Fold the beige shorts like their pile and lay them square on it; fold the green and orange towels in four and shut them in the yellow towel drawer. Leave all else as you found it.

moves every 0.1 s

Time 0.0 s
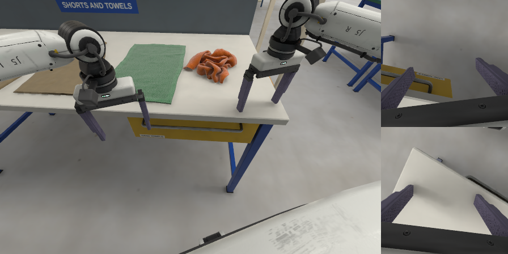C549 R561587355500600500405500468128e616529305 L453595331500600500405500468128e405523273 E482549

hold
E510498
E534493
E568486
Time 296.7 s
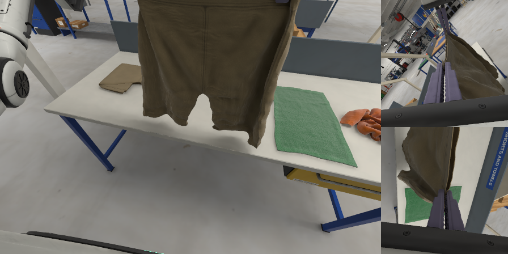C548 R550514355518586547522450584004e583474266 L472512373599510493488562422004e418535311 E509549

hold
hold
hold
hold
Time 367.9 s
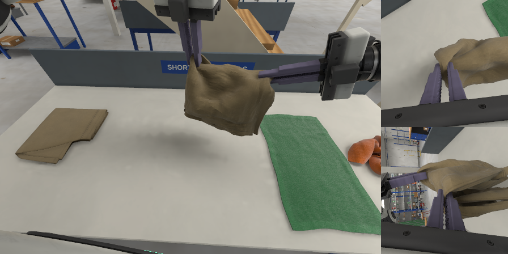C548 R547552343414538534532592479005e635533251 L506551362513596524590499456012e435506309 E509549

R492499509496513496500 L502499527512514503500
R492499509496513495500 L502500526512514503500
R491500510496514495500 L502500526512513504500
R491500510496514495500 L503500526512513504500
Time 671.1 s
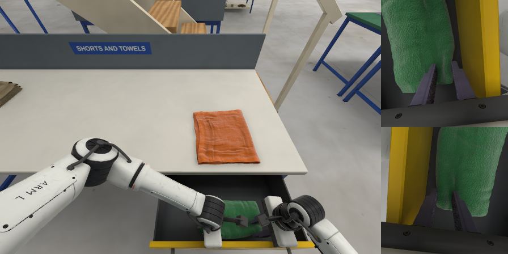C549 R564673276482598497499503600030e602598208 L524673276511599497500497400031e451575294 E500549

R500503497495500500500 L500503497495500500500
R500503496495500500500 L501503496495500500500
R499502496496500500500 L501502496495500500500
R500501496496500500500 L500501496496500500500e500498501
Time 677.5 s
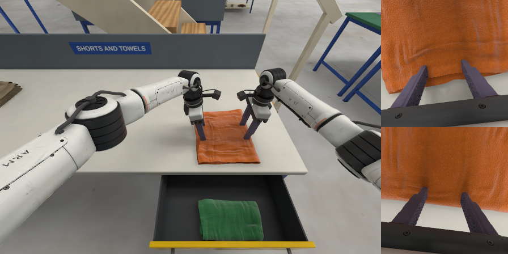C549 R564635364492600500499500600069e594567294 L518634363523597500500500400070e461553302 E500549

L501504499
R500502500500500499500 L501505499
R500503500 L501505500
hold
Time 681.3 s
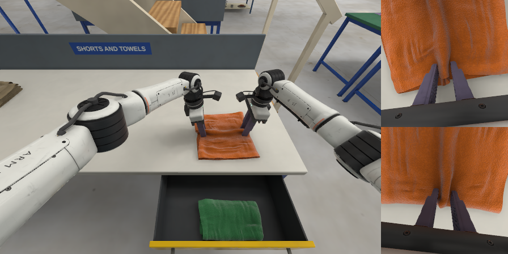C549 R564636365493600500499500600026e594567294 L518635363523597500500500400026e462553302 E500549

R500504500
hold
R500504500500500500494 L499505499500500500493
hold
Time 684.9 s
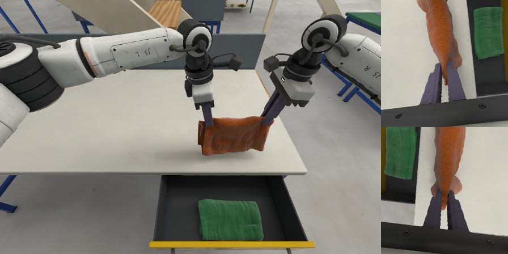C549 R565594340491600502500498600011e619548284 L520595339521598502501502400011e437531306 E500549

R501501458502500501500e525499472 L503500458503501500500
R502502458502500501500e524499470 L503501457503501500500
R504504458503499501500 L504504458503500501500
R504508459504499501500 L504508459503500501500
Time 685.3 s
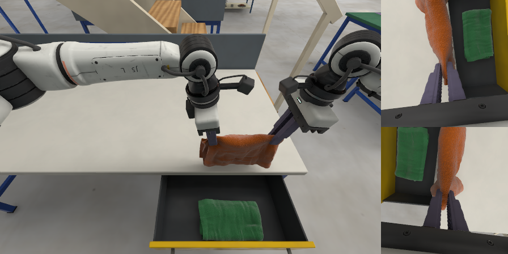C549 R566595321490599507499493600011e629547271 L521596321521598507501507400011e433529305 E500549

R504513460504500502500 L504513460504500500500
R503516467504500502500 L503516467505500500500
R502519477504500501500 L502519476505500500500
R501524486506500500500 L502524486507500500500
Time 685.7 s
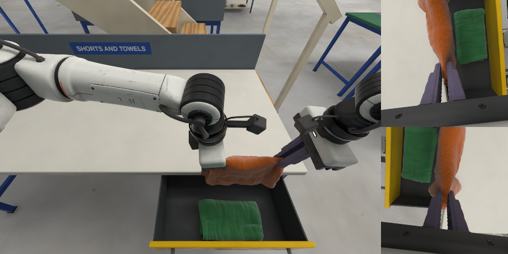C549 R568601308488598513499487599011e637545256 L523601308521597513501513401011e434531306 E500549

R500528493508500500500 L501528492509500500500
R500531496509500501500 L500531496509500500500
R500532498509500501500 L500531498509500500500
R500530499509500500500 L499530500509500500500
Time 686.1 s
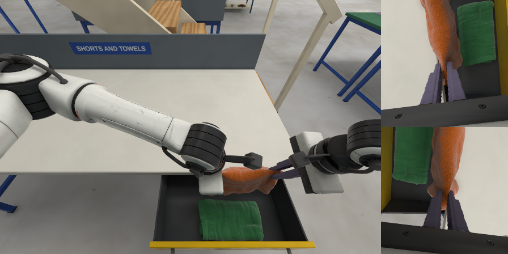C549 R568615305488596526500474597011e640545247 L523615304520594526501527404011e438536306 E500549

R500527501509500500500 L499527501509500500500
R500524502510500500500 L500525502510500501500
R500523502510500500500 L500523502510500501500
R500521502509500500500 L500521503510500500500
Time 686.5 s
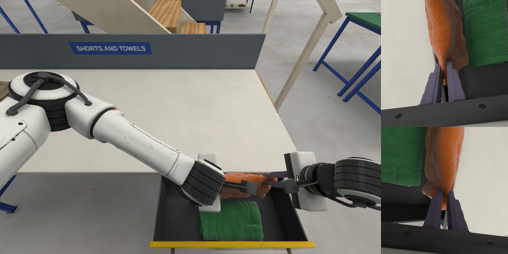C549 R568626305488591539500461592011e640547244 L523627305519590539501540408011e443543306 E500549

R500520503509500500500 L500520503509500500500
R500517502508500500500 L499518502508500500500
R500515502507499500500e499511492 L500515501507500500500
R500511502505499500500e499513490 L500511501506500500500
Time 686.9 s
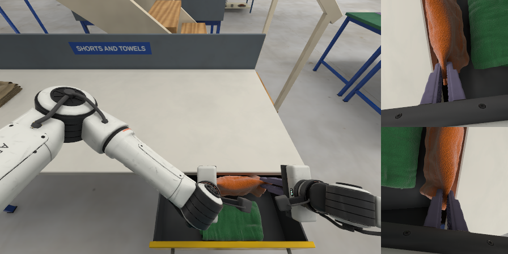C549 R568634306487586549499450587010e640551241 L523635306519585550501550414011e447550304 E500549

R501506501503500500500 L500506501
hold
hold
hold
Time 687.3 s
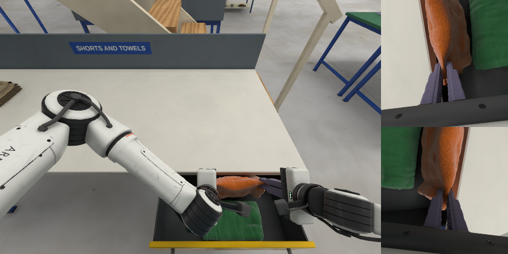C549 R568635306487585551499448586010e640553240 L523636306520583552501553415011e448551304 E500549

hold
hold
hold
hold
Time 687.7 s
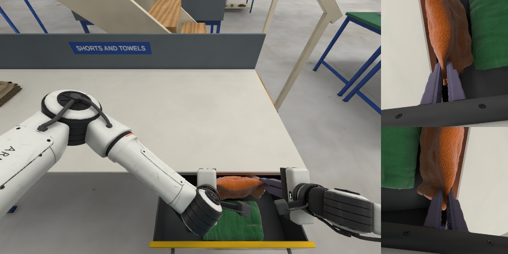C549 R568635306487585551499448586010e639553240 L523636306520583552501553415011e448551304 E500549

hold
hold
hold
R493501502502498501500e496515493 L500501501501500500500e502496499
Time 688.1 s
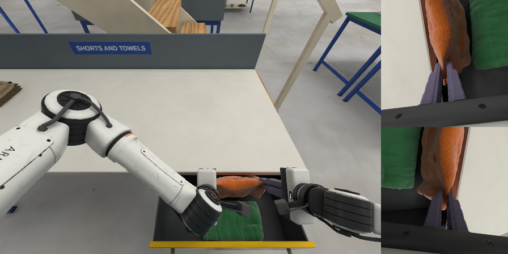C549 R568635306487585551499448586010e639553240 L523636306520583552501553415011e448551304 E500549

R490502503e493528482 L500502502502500500500e503499500
R500504501502501500500e491530472 L500503502503500500500e503502500
R505504502503501499500e490528468 L500503501
R502503503503500500500e486529469 L500502502502500500500
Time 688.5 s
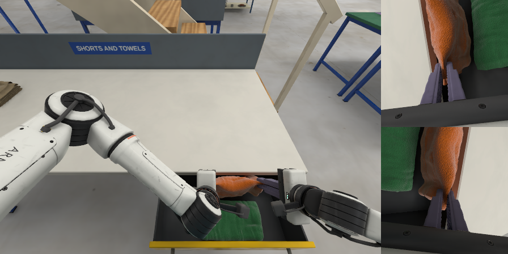C549 R566637307486583553499446584010e636565229 L523637307520582554501555416011e449551304 E500549

R501503503502501500500e483531470 L500502502502500500500
R502504502502501499500e477533466 L500503502503501500500
R501506502504500499500e459545453 L501505502504501500500
R502508502505500500500e438552444 L500507502504500499500
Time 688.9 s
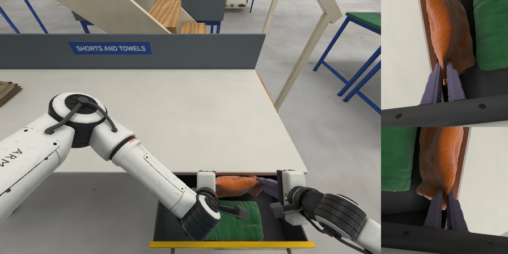C549 R567639308486582556499443582010e625580214 L523639308520580557500558418011e451553304 E500549

R503510501504501499500e428547448 L500508502504500499500
R503514497e440530464 L500512499
R501518494500501499500e459516478 L500517495500500500500
R500519490497500500500e479507490 L500520489496500500500
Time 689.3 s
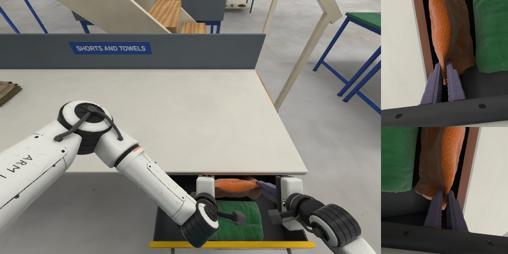C549 R568645307488580558500441581010e601594197 L523644307521578559501560420011e452557302 E500549

R499519487493500500500 L500520486493500500500
R499521482490500500500 L500521482490500500500
R499521480488500500500 L500521480488500500500
R500520479487500500500 L500520479487500500500
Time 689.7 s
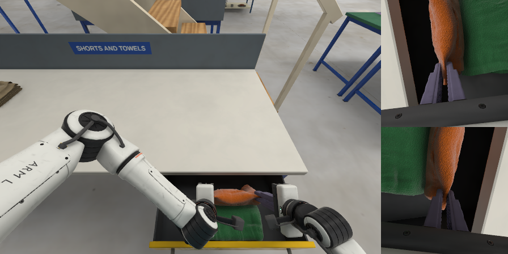C549 R568654300488587547499452588010e599595197 L523653300520585548501549413011e451561301 E500549

R500518480486500500500 L500518479487500500500
R500516480486500500500 L500517480486500500500
R500515481487500500500 L500515482486500500500
R500514483488500500500 L500513483487500500500
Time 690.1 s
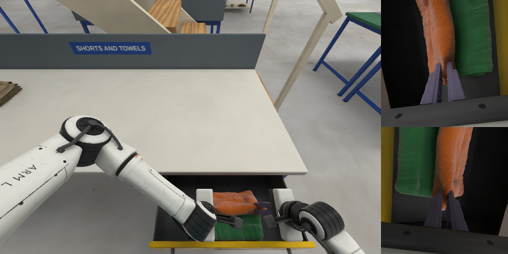C549 R568661291488595529499470595010e601596201 L523661291520593530501531405010e449564300 E500549

R500513484488500500500 L500512483488500500500
R500511484488500500500e499504509 L500512484489500500500
R500510484489500501500e498504507 L500510485490500499500
R500509485491500500500 L500509485491500499500
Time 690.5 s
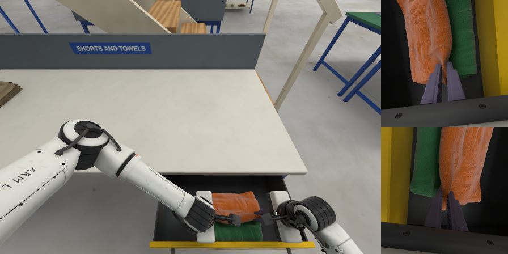C549 R568667284487598513500487599010e601598204 L523666284521597515501515401010e447566299 E500549

R500507486492500500500 L499508486491500500500e500501500
R500506488492500500500 L499507487492501501500
R500506488492500500500 L500506489493501500500
R500504492 L500504493495500500500
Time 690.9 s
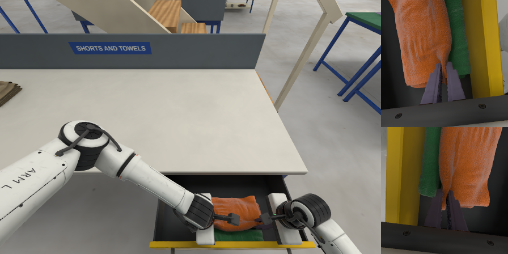C549 R568669279488599502500498600010e601599206 L523669279521598503500503400010e447567299 E500549

L500501497
hold
hold
R500501500499500500510 L500501500500500500510
R500502499500500500520 L500501499500500500520
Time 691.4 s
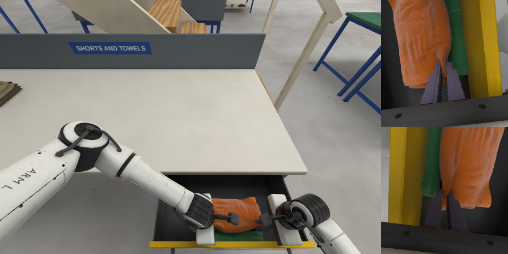C549 R568670278488599501500499600010e601599207 L523669278521598502501502400010e447567299 E500549

R500503499499500500500 L500502498499500500500
R500503498497500500500 L500502498498500500500
R500503496496500500500 L500503497497500500500
R500503495496500500500 L500503496496500500500
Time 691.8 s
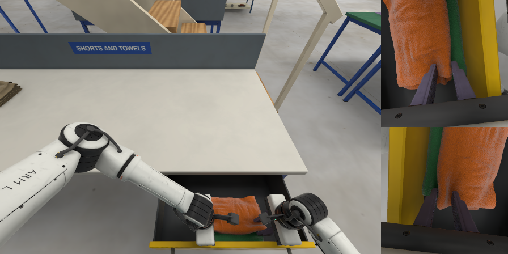C549 R568671277488599498500502600030e601599207 L523670277521598499501499400030e447567298 E500549

R500503493494500500500 L500504494494500500500
R500503492493500500500e504500510 L500503492493500500500
R500502493493500500500e508499512 L499502493493500500500
R500500494493500500500e509499513 L500500494493500500500
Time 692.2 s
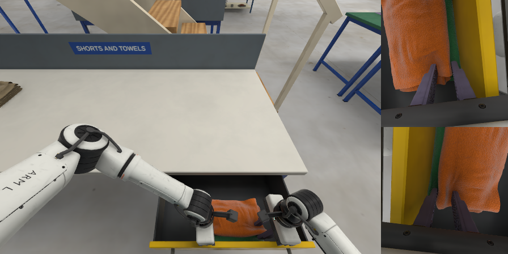C549 R568672274488599489500511599030e602599211 L523671274521597490500490401030e446568298 E500549

R500494496e512496511 L500493496
R500486498e516492508 L500485499
R500476502501500500500 L500476502502500500500
R500468506503500501506e515490503 L500469505503500500506
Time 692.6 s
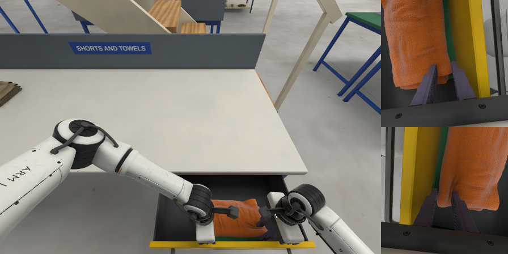C549 R568666274488598487500513599030e608597215 L523665274521597488501487401030e445564300 E500549

R500463508505500502500e522484507 L500463508504500500500
R500460510505500502510e525483510 L500459510505500500510
R500459512504500502500 L500459512505500500500
R500461513504500502500e515488513 L500461513504500500500e498471507
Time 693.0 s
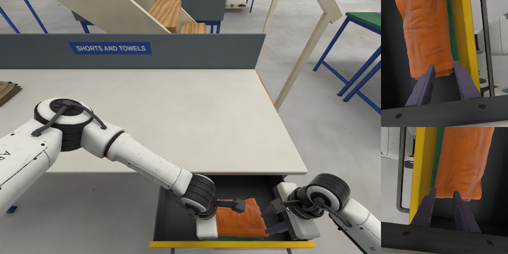C549 R568649278486599494499506600040e617591219 L523648278521598495501495400040e442553304 E500549

R500467512504500503500e517485511 L500468511504500501500
R500476509504500503500e513488506 L501476508504500501500
R500487505 L501487504503500500500
R499496501
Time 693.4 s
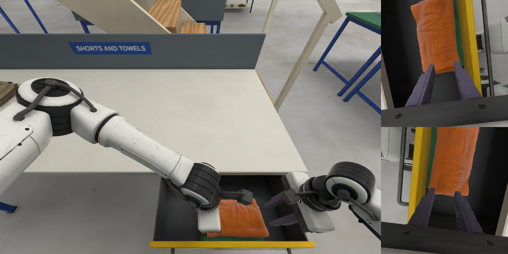C549 R568638282482598499499501600040e622586222 L523637282521598500501500400040e442545305 E500549

hold
hold
hold
hold
R506499500501500503503 L490498502500500497504
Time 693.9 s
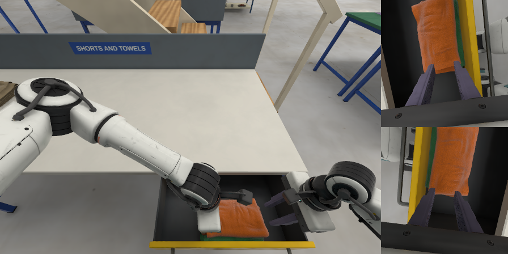C549 R568638282482598499499501600040e622586222 L523637282521598501501500400040e443545305 E500549

R512497500501500506505 L480496504500500495509
R514496499500500507500 L474494505500500493500
R515497498499500508508 L472495505500500492515
R518498499500500509500 L467496506500500491500
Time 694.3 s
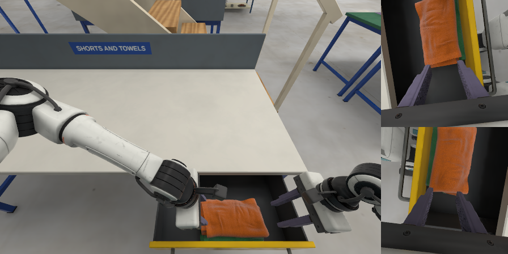C549 R574636281472596499499501600048e625581215 L513635283531595501501501400055e425544303 E500549

R520497500500500510504 L463496506499500491509
R520497500500500511500 L460496506499500489500e436490470
R521498500500500512506 L458497507500500488512
R521499500500500512500 L456498506500501487500e436493450
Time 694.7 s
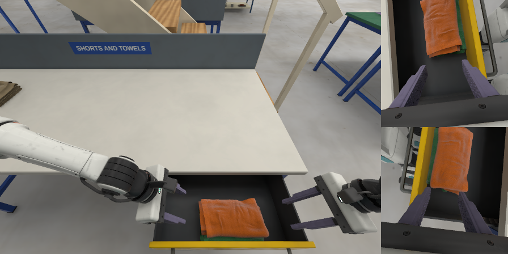C549 R583635282456590499499501600058e625578208 L495633286546589501501500400076e397541290 E500549

R519500501500500511505 L457500505499501486510e441498442
R516501501500500509500 L462501505500500487500e455501445
R514501501500500508500 L467502505500500489500e468500454
R513502501500500508504 L470502504500500490508e477506457
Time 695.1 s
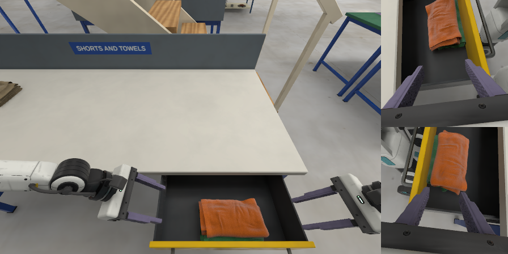C549 R590635282443582499499500600063e624579208 L479633288562578500501500400086e377541267 E500549

R512503501499500507500 L471502504500500490500e481509458
R511502502500500506503 L471503502500501491506e485508462
R510502502500500506500 L474503502501501492500e491505472
R507502501500500505500 L482502502501500493500
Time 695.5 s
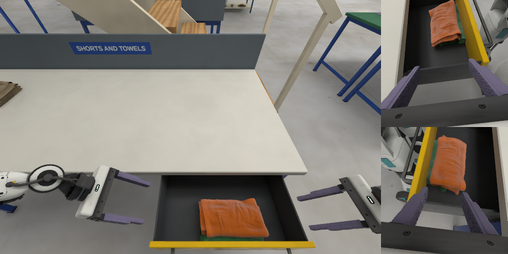C549 R595636283434575499499501600070e625579210 L466635289572569500501500400100e371544250 E500549

L493500501
hold
hold
hold
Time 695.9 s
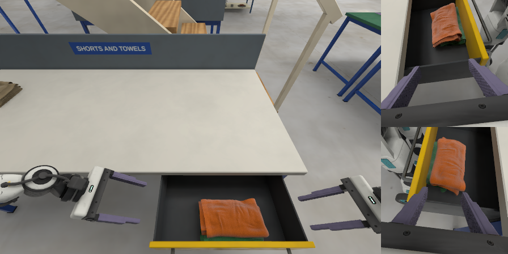C549 R596637283433574499499500600070e624580211 L464635289575567501501500400100e370544248 E500549

hold
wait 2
L501500500
hold
hold
